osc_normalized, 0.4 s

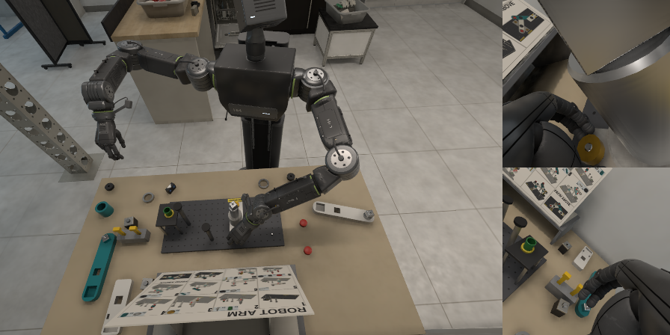R 402 -421 288, 0 0 -100, 97 26 0, 40, tips 12 13 104, 20 65 105, 6 65 105, -8 34 55, -18 33 50. L 528 11 21, -10 -15 -98, -83 56 0, 36, tips 13 -15 105, 20 -64 105, 5 -63 105, -8 -34 56, -18 -33 50. Base. Camera 814 158 899, -57 -15 -81, -21 98 -3

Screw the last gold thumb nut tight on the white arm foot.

[0.000, 0.000, 0.000, 0.000, 0.000, 0.000, 0.02, 0.000, 0.000, 0.000, 0.000, 0.000, 0.000, 0.000, 0.000, 0.000, 0.000, 0.000, 0.000, 0.000, 0.000, 0.000, 0.000, 0.002, 0.001, 0.000, 0.000, 0.000, 0.64, 0.000, -0.063, 0.000, 0.000, 0.052, 0.000, -0.004, 0.050, -0.005, 0.000, 0.000, 0.000, 0.000, 0.000, 0.000, 0.000, 0.000, 0.000]
